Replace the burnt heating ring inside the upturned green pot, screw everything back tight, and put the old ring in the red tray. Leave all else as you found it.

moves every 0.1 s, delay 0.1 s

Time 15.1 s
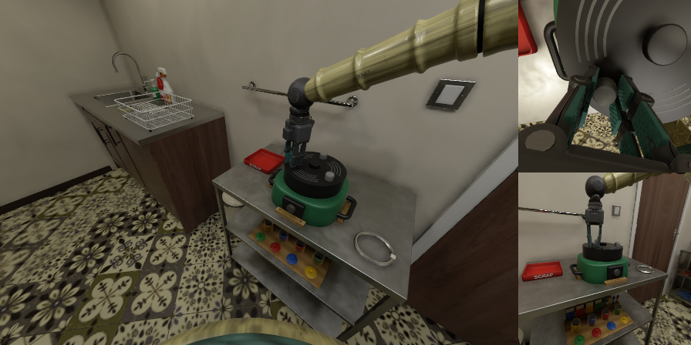C537 R531585392501600500551500414026e600480305

R500500500499443501500
R500500500499443501500
R500500500500444500500
R499500500500444500500
R499500500499446500500
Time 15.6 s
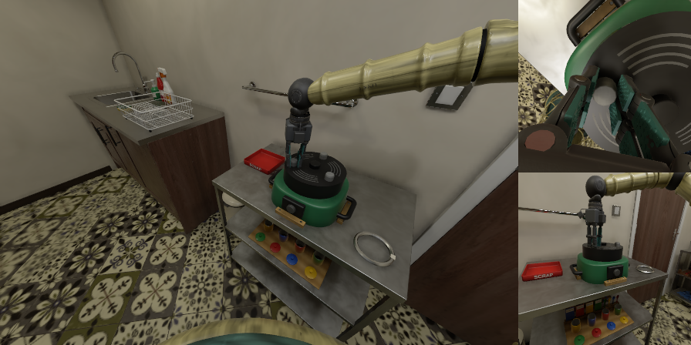C537 R531585392501600501600499503026e615494311

R499500500499445500500
R499500500499445500500
R499500500499445500500
R499500500499446500500
R499500500499446501500
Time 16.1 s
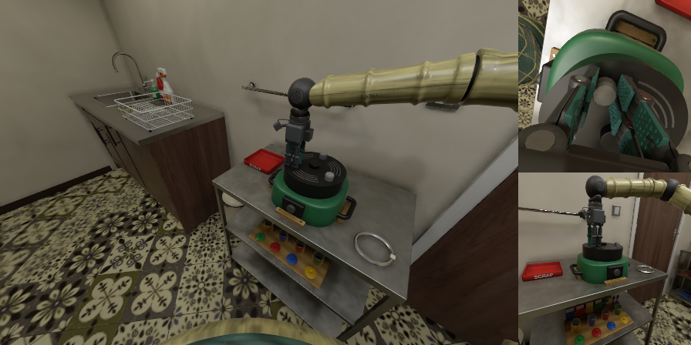C537 R531585392501600501549499587026e623507316

R499500500499446501500
R499500500499447500500
R499500499499448500500
R499500499499448500500
R499500499499447500500
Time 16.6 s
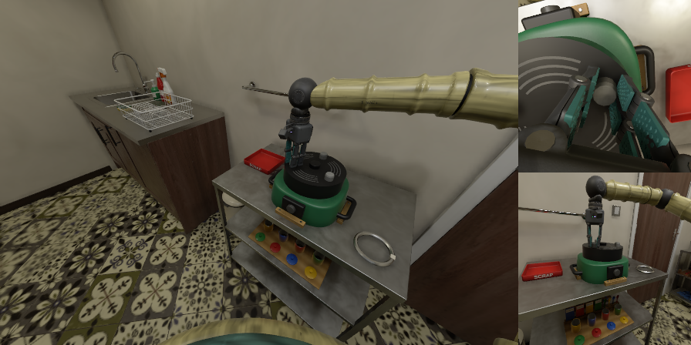C537 R531585392500600501453499588026e628518319

R499500499499448499500
R499500499499448499500
R499500499499448499500
R499500499499448499500
R499500499499448499500
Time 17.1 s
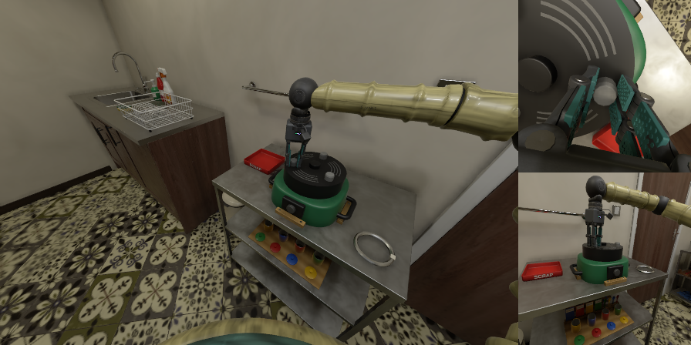C537 R531585392499600501400499509026e630526322

R499500499499448499500
R499500499500448499500
R499500499500449499518
R499500499500465499500
R499500499500486499500
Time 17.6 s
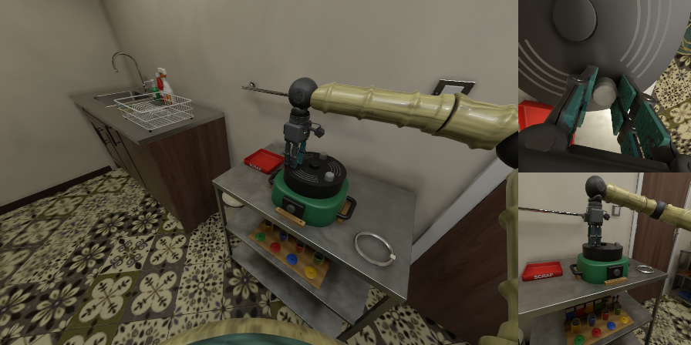C537 R531584392500600500434500425038e631533325

hold
hold
hold
R500500500500522500500e501499499
R500500500500544500500
R500500500501552500500
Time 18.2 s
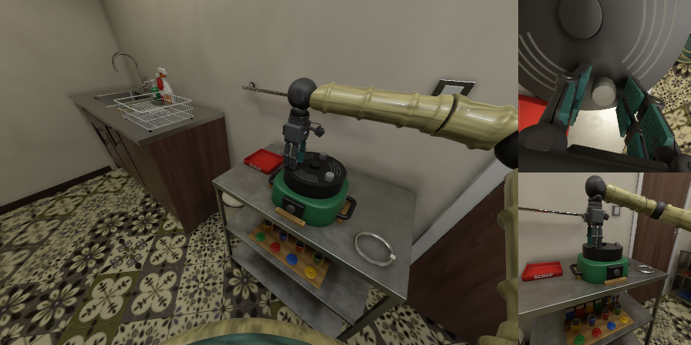C537 R531585392500600500429500430044e631534325

R499499500501552500500
R499499500500552500500
R500500500500552500500
R500500500500553500500
R500499500501552500500
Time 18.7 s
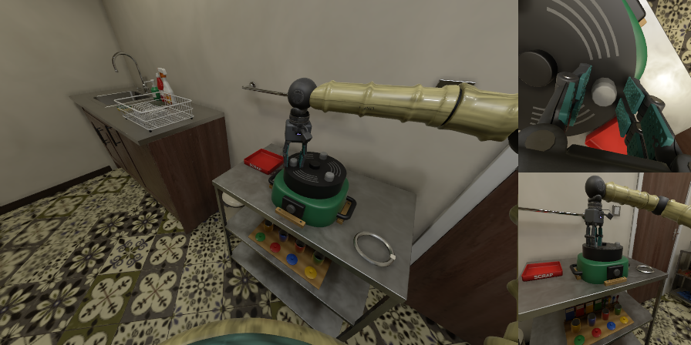C537 R531585392500600500402500520044e630526323

R500499500501552500500
R500500499500552500500e496487495
R500500499500552500500
R500500500500552500500
R500499500500552500500
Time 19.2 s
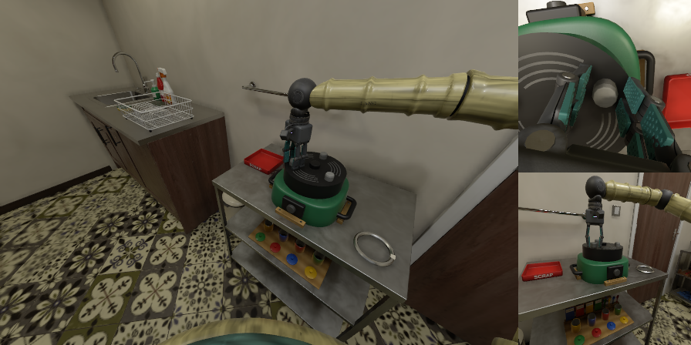C537 R531585392500600500472500596044e627515319

R499499500501552500500
R499499500501554500500
R499499500500555500500
R500500500500555500500
R500500500500555500500
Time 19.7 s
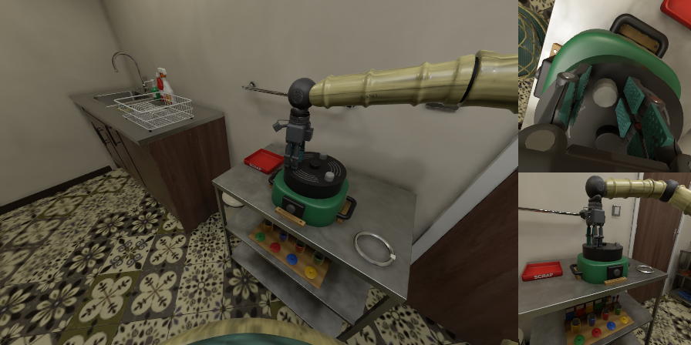C537 R531585392500600500558500582044e623507316

R500499499500554500500
R500499500501554500500
R499499500501554500500
R499499500500555500500
R500499500500556500500
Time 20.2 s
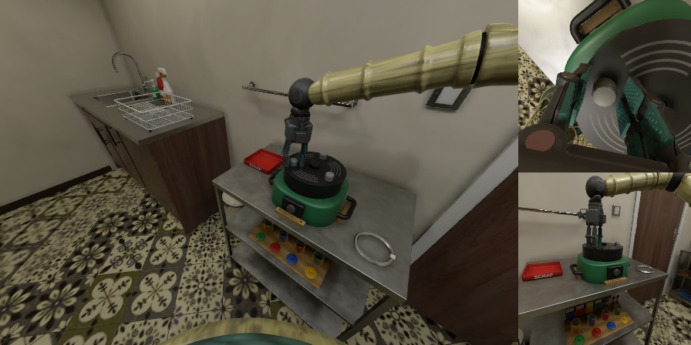C537 R531585392500600500600500492044e615494311

R500500500500557500500
R500500499500557500500
R499499500500557500500
R499499500500557500500
R500499500500557499500
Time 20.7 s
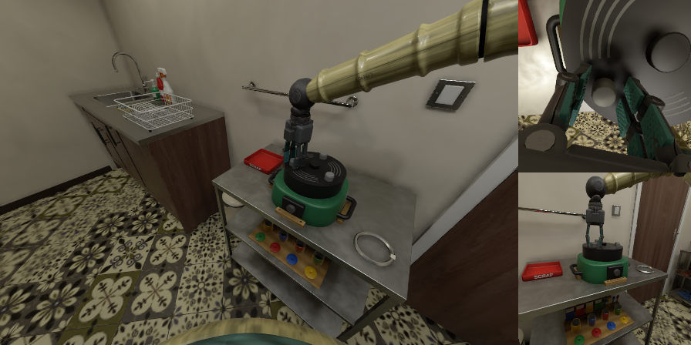C537 R531585392500600500541500409044e602481305

R500500499500558499500
R499499500500557500500
R500499500500557500500
R500499500500546500500
R499500500500524500500
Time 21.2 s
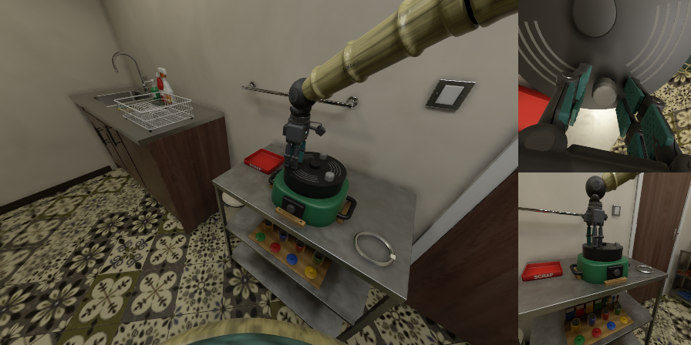C537 R531585392500600500438500421044e581468299

R500500500
hold
hold
R499500500
R500500501500500500460
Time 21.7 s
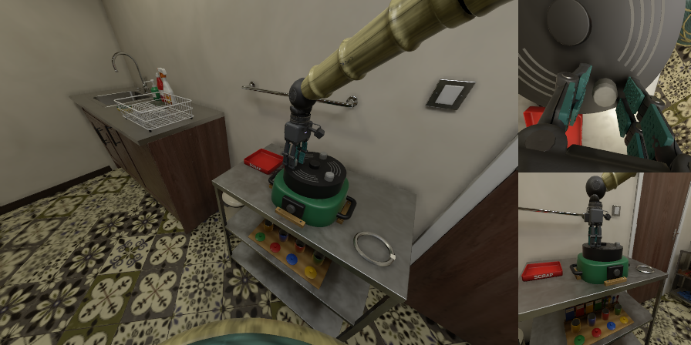C537 R531585392500600500423500436044e576466297

R501500500500500500460
R500500500500500500460
R500500500500500500468
hold
R500500500
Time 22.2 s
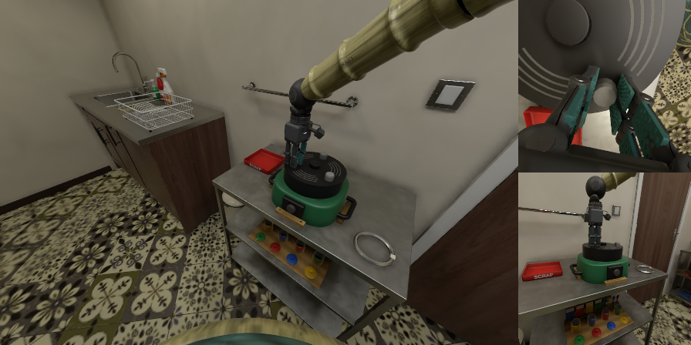C537 R531585392500600500423500436026e576467297

R500500500500496500500
R500500500500476500500
R500500500500454500500
R500500500500445500500
R500500500500443500500
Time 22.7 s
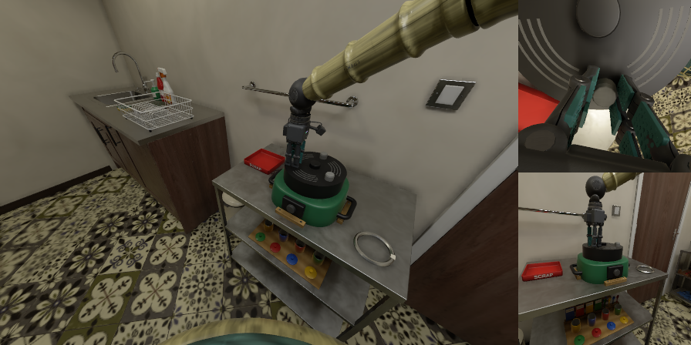C537 R531585392500600500460500408026e584470299

R500500500500443500500e536523512
R500500500500442500500
R499500500500443500500
R499500500500443500500
R500500499500443500500
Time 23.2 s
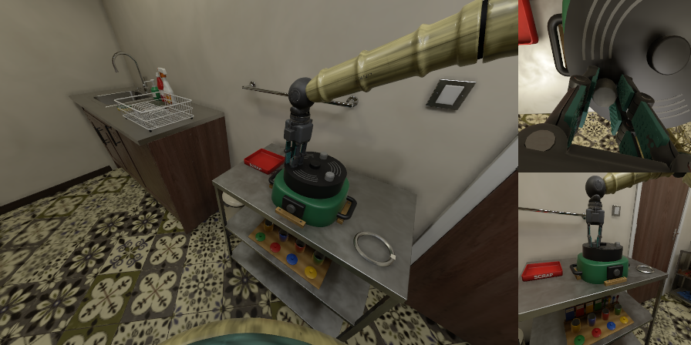C537 R531585392501600500562500422026e604483306

R500500499499443500500
R500500499499445500500
R500500499499445500500
R499500499499445500500
R500500499499445500500
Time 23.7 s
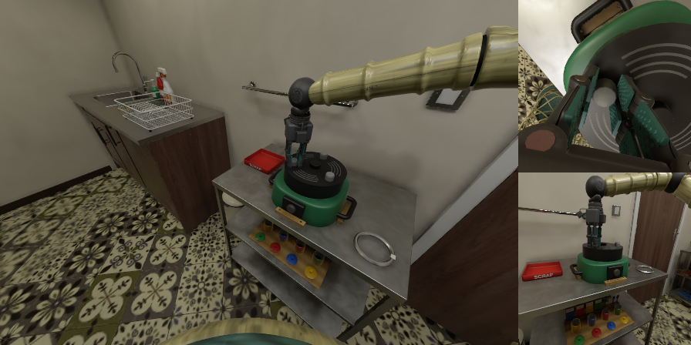C537 R531585392500600501599500515026e617497312

R500500499499445500500
R500500499499445500500
R500500499500445500500
R500500500500446500500
R500500500499446500500
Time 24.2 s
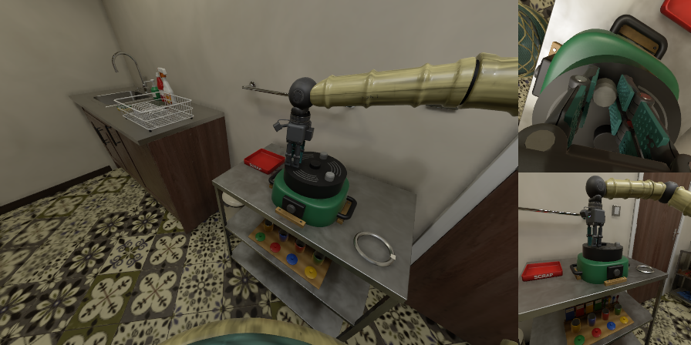C537 R531584392500600501537500593026e624509317

R499500500500447500500
R499500500500448500500
R499500500500448500500
R499500500500447500500
R499500500500448499500
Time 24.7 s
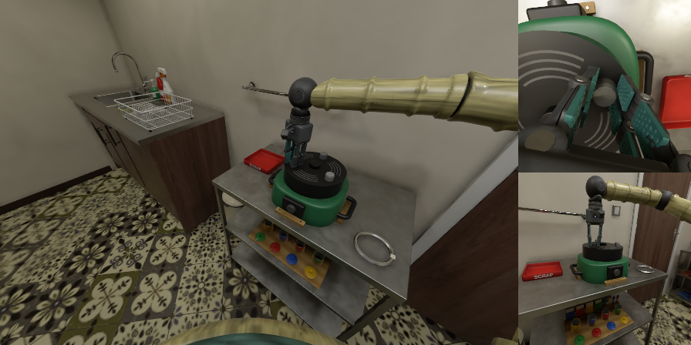C537 R531584392500600500435500576026e629521321

R499500500500448499500
R499500500499448500500
R499500500499447500500
R499500500500448500500
R499500500500448500500
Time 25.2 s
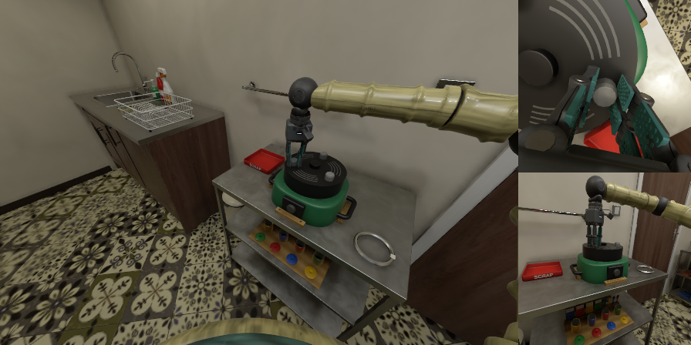C537 R531584392500600500400500497026e631528323

R498500500500448499500
R498500500500448500500
R498500500500458500518
R498500500500478500500
Re499505503
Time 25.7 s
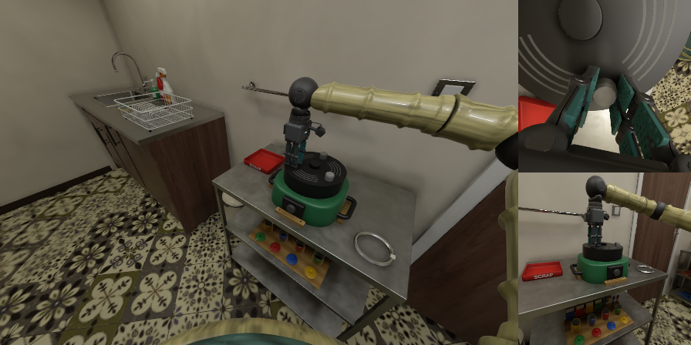C537 R531584392500600500437500422026e632534325

hold
hold
hold
hold
hold
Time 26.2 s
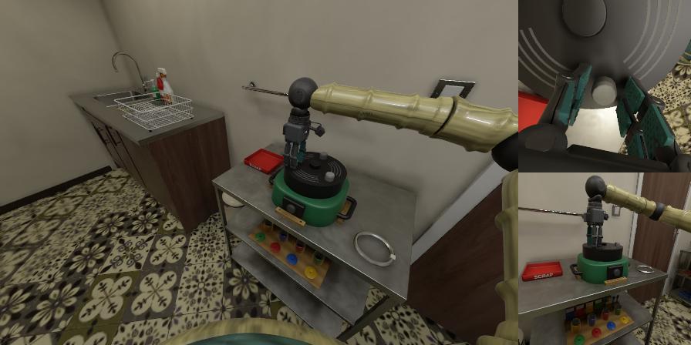C537 R531584392500600500438500421044e632536326

hold
hold
R500499500500522499500
R500500500500543499500
R499499500500551500500
R500500500500552500500
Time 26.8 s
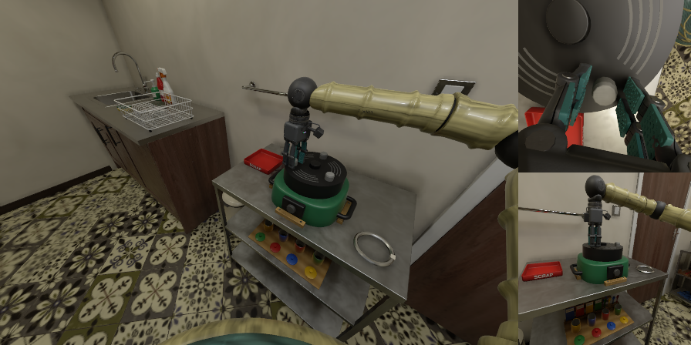C537 R531584392501600500417501445044e631533325

R500500500500552500500
R499500499501552500500
R499499499501552500500e498487495
R500499500500553500500
R501500500500552500500
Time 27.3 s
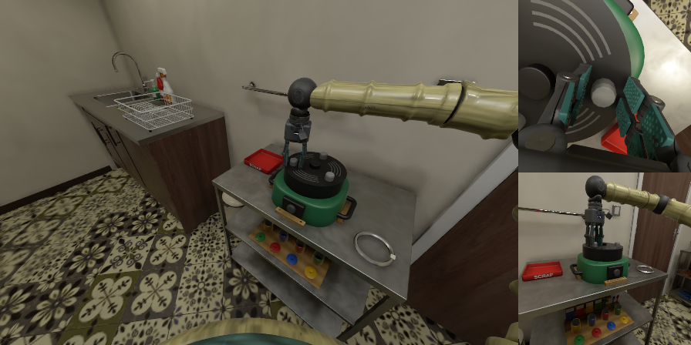C537 R531584392500600500408500539044e630525322

R500500500500552500500
R500499500500552500500
R500499500501552500500
R500500500501552500500
R499499500500553500500
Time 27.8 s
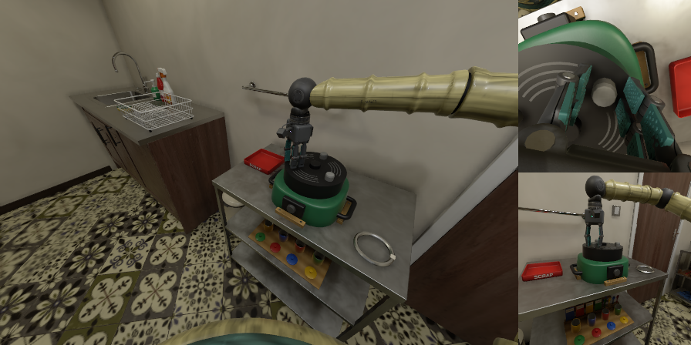C537 R531585392500600500481500598044e627516319

R499499500500554500500
R500500500500554500500
R500500499500555500500
R500499499500555500500e490481492
R500499500501554500500
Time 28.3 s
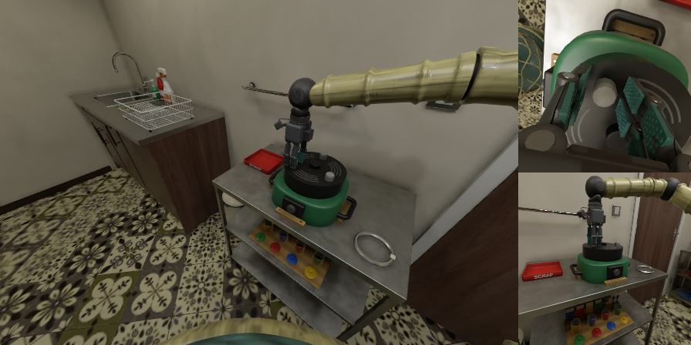C537 R531585392500600500574500568044e622505315

R500500500501555500500
R500500500500555500500
R499499500500555500500
R500499500500555500500
R500499499500557500500
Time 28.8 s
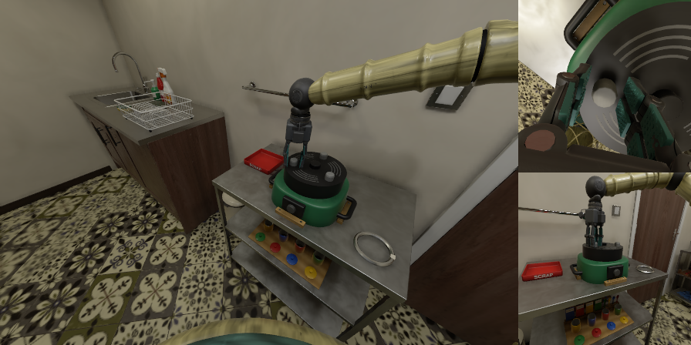C537 R531585392500600500596500472044e614493310

R500500500500557499500
R499500500500558499500
R499499500500558500500
R500499500500557500500
R500499500500556500500
